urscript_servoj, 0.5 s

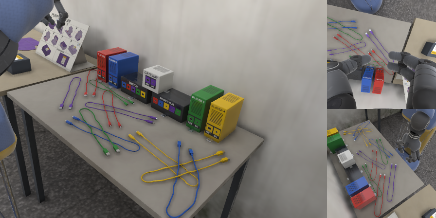R joints 123 -7 -104 92 -70 32 100, 630 290 359, 0 0 -100, 0 100 0, 41, tips 0 -37 163, 15 26 160, -15 26 160. Torso joints 713. Base. Camera -117 -750 673, 75 43 -50, 55 -83 11
servoj([2.1412, -0.1197, -1.8213, 1.6065, -1.2236, 0.5516, 1.7518])
rq_move(187)
set_thumb([0.000, -0.037, 0.163])
set_index([0.015, 0.026, 0.160])
set_middle([-0.015, 0.026, 0.160])
set_torso([0.713])
set_base([0.000, 0.000, 0.0000])

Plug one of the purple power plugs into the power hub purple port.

servoj([2.1230, -0.1238, -1.8335, 1.6147, -1.2083, 0.5302, 1.7633])
rq_move(214)
set_thumb([0.000, -0.024, 0.159])
set_index([0.015, 0.022, 0.161])
set_middle([-0.015, 0.022, 0.161])
set_torso([0.730])
